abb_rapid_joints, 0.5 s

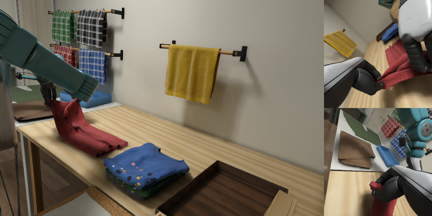R joints 64 -2 -86 101 28 -79 57, 365 160 135, 0 1 -100, 74 68 1, 2, tips 16 41 122, 21 58 125, 4 59 125. L joints 85 50 -99 94 110 -34 -42, 508 160 135, 5 -11 -99, -35 93 -12, 2, tips 17 -41 123, 21 -58 125, 5 -57 124. Torso joints 314. Base. Camera -101 -885 462, 76 59 -28, 63 -77 8
T_ROB_R: MoveAbsJ [64.3,-2.3,-85.9,101.0,27.8,-79.3,56.5], vmax, fine, tool0;
T_ROB_R: g_MoveTo 2.0;
T_ROB_R: Set_thumb [16.4,41.5,122.5];
T_ROB_R: Set_index [21.4,58.3,125.0];
T_ROB_R: Set_middle [4.3,58.6,124.7];
T_ROB_L: MoveAbsJ [85.1,50.2,-99.4,94.0,110.2,-34.2,-42.5], vmax, fine, tool0;
T_ROB_L: g_MoveTo 1.7;
T_ROB_L: Set_thumb [16.7,-40.8,122.5];
T_ROB_L: Set_index [20.8,-58.2,125.0];
T_ROB_L: Set_middle [4.6,-57.0,124.2];
Set_torso [314.3];
Set_base [0.0,0.0,0.0];

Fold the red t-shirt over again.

T_ROB_R: MoveAbsJ [66.6,6.9,-82.0,113.5,32.3,-83.9,55.9], vmax, fine, tool0;
T_ROB_R: g_MoveTo 0.0;
T_ROB_R: Set_thumb [17.3,54.7,117.7];
T_ROB_R: Set_index [20.3,47.4,121.1];
T_ROB_R: Set_middle [4.5,54.1,122.8];
T_ROB_L: MoveAbsJ [91.7,44.2,-103.1,96.5,105.4,-32.0,-29.6], vmax, fine, tool0;
T_ROB_L: g_MoveTo 0.0;
T_ROB_L: Set_thumb [16.8,-53.8,117.5];
T_ROB_L: Set_index [19.9,-47.4,121.0];
T_ROB_L: Set_middle [4.0,-53.9,123.1];
Set_base [0.0,0.2,0.0];
